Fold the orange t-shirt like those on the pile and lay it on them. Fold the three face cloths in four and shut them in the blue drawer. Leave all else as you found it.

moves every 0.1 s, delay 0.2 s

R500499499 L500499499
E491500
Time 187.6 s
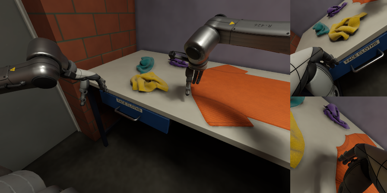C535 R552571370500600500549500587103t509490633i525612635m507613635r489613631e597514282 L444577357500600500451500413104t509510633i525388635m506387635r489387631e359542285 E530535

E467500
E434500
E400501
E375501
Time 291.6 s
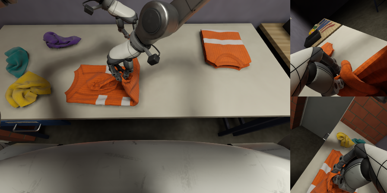C562 R476591318496600497400496507000t518547632i528558635m506560636r488554631e570488320 L481591373509600499401509509001t518453631i525436636m506435636r489442632e389530319 E500562

R472501501499500501500t503527486 L472501501500499498500t502476488e486505491
R472503500t503527486 L471504500t502476488e488505492
R473505501t503527486 L471504501500500499500t502476488e488506491
R473506501500500501500t503527486 L472506500500500499500t502476488e489509492
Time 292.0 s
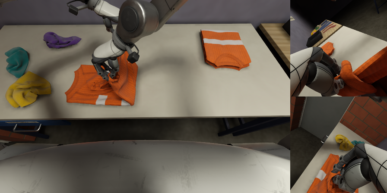C562 R464592319496600496400496506000t518547632i528558635m506560636r488554631e559490322 L468592373511599499401511508001t518453631i525436636m506435636r489442632e381532314 E500562

R473506501499499502500t503527486 L473506501500500499500t502476488e490509492
R475508501t503527486 L474508501499500498500t502476488e492508493
R476510501t503527486 L476510501t502476488
R476512500t503527486 L476512500500500499500t502476488
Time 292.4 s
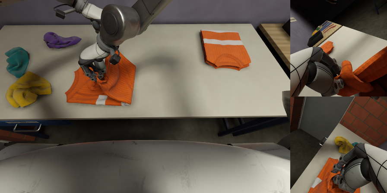C562 R450595320495600494400495506000t518547632i528558635m506560636r488554631e549495324 L455595374514599499401514507001t518453631i525436636m506435636r489442632e376535309 E500562

R476514500500500501500t503527486 L476514500500500499500t502476488
R477516500499500501500t503527486 L476517500500500499500t502476488
R478518501t503527486 L477518501500500498500t502476488
R479518501t503527486 L478518501t502476488
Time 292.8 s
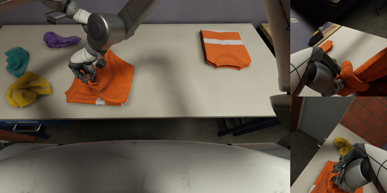C562 R441601320494600493400495505000t518547632i528558635m506560636r488553631e540502326 L446601375516599499402516507001t518453631i525436636m506435636r489442632e372539306 E500562

R480518500500500501500t503527486 L479518500500500499500t502476488e497511497
R480519500t503527486 L479518500500500499500t502476488e499510499
R481520500500500501500t503527486 L480519500500500498500t502476488
R481521500499500501500t503527486 L481521500t502476488
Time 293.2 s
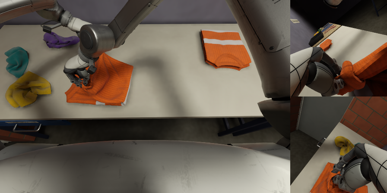C562 R432609321494600492400494505000t518547632i528558635m506560636r488553631e531511327 L436609376519598499402519507001t518453631i525436636m506435636r489442632e370543304 E500562

R481520501t503527486 L481521501500500499500t502476488
R482522500t503527486 L481522500500499498500t502476488
R483522500500499501500t503527486 L482522500500499498500t502476488
R484521500499499501500t503527486 L483521500500500498500t502476488
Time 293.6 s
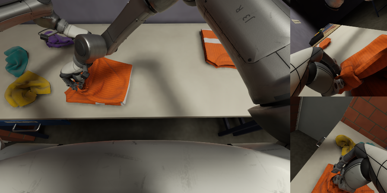C562 R422620322494599491400494505000t518547632i528558635m506560636r488553631e524522327 L426619376523597499403523507001t518453631i525436636m506435636r489442632e370549302 E500562

R485520500t503527486 L484520500t502476488e507514505
R486519500499500501500t503527486e489533498 L485520500500500499500t502476488e508513506
R486519500t503527486e490535497 L485519499500500498500t502476488
R487519500t503527486e490533495 L487519499500500498500t502476488
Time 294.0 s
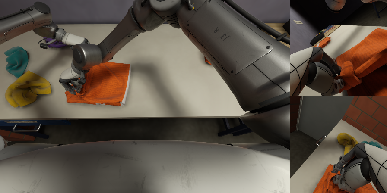C562 R416629322493599489400494504000t518547632i528558635m506560636r488553631e519536326 L420629377525597498403525507001t518453631i525436636m506435636r489442632e371556303 E500562

R488517500499500500500t503527486 L487516500500500498500t502476488
R489516499t503527486 L488516500500499498500t502476489
R490516499499500501500t503527486 L489516499500499498500t502476489
R492513500t503527486 L491513498t502476488
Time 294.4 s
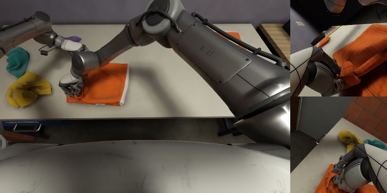C562 R410637323494599487400494504000t518547632i528558635m506560636r488553631e514548324 L414637377529596498404529506001t518453631i525436636m506435636r489442632e374563304 E500562

R494509499t503527486 L494509499500500499500t502476488i496521492m500513495r500502499
Rt503527486 Lt502476488
R500500499t503527486 L500501499t502476488i497521491
Rt503527486 L501499499t503475488i498522491m499513494r500502500
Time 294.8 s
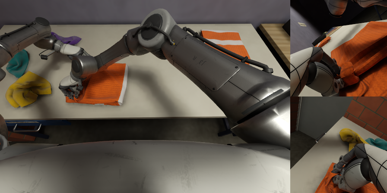C562 R407642323493599486400493504000t518547632i528558635m506560636r488554631e512554322 L411641377531595498405531506001t518453632i524436636m507436636r489442631e376566305 E500562

Rt503527486 Lt503475488
Rt503527486 Lt503475487
Rt503527486 Lt503474487m498514494r500502499
Rt503527486 Lt503474487
R502500499t503527486 Lt503474487
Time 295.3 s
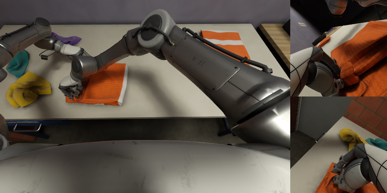C562 R407642323493599487400493504000t518547632i528558635m506560636r488554631e512554322 L411641377531595498405531506001t518453632i526437636m507435637r489443632e376566305 E500562

Rt503527486 Lt503474487
R502499499t503527486 Lt503474487
Rt503527486 Lt503474487
Rt503527486 Lt503474487
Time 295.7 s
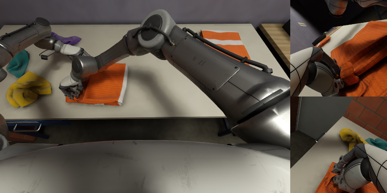C562 R407642323493599487400493504000t518547632i528558635m506560636r488554631e512554322 L411641377531595498405531506001t518453632i526437636m506436637r489443632e376566305 E500562

Rt503527486 Lt503474487
Rt503527486 Lt503474487
Rt503527486 Lt503474487
Rt503527486 Lt503474487
Rt503527486 Lt503474487
Rt503527486 Lt503474487
Rt503527486 Lt503474487
Rt503527486 Lt503474487
Rt503527486 Lt503474487
Rt503527486 Lt503474487
Rt503527486 Lt503474487
Rt503527486 Lt503474487
Rt503527486 Lt503474487
Rt503527486 Lt503474487
Rt503527486 Lt503474487
Rt503527486 Lt503474487
Rt503527486 Lt503474487
Rt503527486 Lt503474487
Rt503527486 Lt503474487
Rt503527486 Lt503474487
Rt503527486 Lt503474487
Rt503527486 Lt503474487
Rt503527486 Lt503474487
Rt503527486 Lt503474487
Rt503527486 Lt503474487
Rt503527486 Lt503474487
Rt503527486 Lt503474487
Rt503527486 Lt503474487
Rt503527486 Lt503474487
Rt503527486 Lt503474487
Rt503527486 Lt503474487
Rt503527486 Lt503474487
Rt503527486 Lt503474487
Rt503527486 Lt503474487
Rt503527486 Lt503474487
Rt503527486 Lt503474487
Rt503527486 Lt503474487
Rt502522490i494486494m500490495r500501500 L501498499500500501500t502479491i497518493m500512495r500501500
R500499498t500508497i496493497m500495497r500504500 L501498499500500503500t500493498i498510497m500507497r500497500
R500498498t498493501i498503500m500502499r500508500 L501497499501500504500t499506502i499501499m501501498r500493500
R500498499501501499500t499494502i498501500m500499499r500506500 L501497499501500504500t499506502i499502499m500503498r500495499
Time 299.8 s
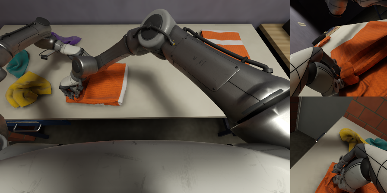C562 R407642323493599487400493504000t518547633i526559635m506561636r488555631e512554322 L411641377529596498405529506002t518454633i526437636m506436637r489442632e376566305 E500562

R500498499t498490502i498504500m500502499r500506500 L501497498500500504500t498509501i499498499m500499498r500494500
R500498499501500500500i499503500r500503500 L501497499500500504500i500499499m500501499r500499500
R501497499501500500500t498490501i500505500m500505500r500505500 L501496499501500504500t499507500i500496500m500497500r500497500
Rt499494500i500501500m500501500r500501500 L501496498501500504500t500502500i500498500m500499500r500499500
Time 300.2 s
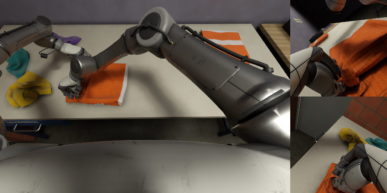C562 R407641323493599488400494504009t516537635i524563635m506563635r488563631e511552322 L410641378523597498403523506012t516465634i525437635m506436635r489436631e374564304 E500562

R501498499501501500500t499493500i500503500m500503500r500504500 L501497498500500504500t500502500i500495501m500495501r500495500
R500498499t499496500i500501500m500501500r500502500 L501497499500500504500t500499500i500498500m500498500r500498500
R500497498501500499500t499495499i500505500m500505500r500505500 L501497499501500504500t500503500i500495500m500495500r500495500
R500497498501500499500t500501499i500502500m500503500r500502500 L501496499501500504500t500501500i500499500m500499500r500499500e501494503
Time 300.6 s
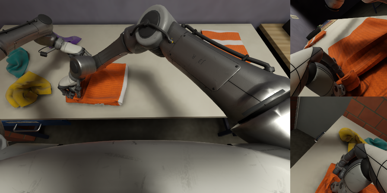C562 R407641323494599489400494505019t515531635i525566635m506566635r488567631e511551322 L410640377518598499402518506018t516467634i525432636m506433635r489432631e373561303 E500562

R500495499t500499500i500505500m500505500r500505500 L501494499500499503500t499503500i500497500m500496500r500496500e502493504
R500492499t500501500i500503500r500503500 L501492499500499502500t500501500i500499500m500499500r500499500
R500487499t499497500i500506500m500505500r500506500 L500488499500498502500t499504500i500496500m500496500r500496500
R499484498501500500500t500499500i500502500m500501500r500501500 L499484498500497502500t500501500i500499500m500499500r500499500
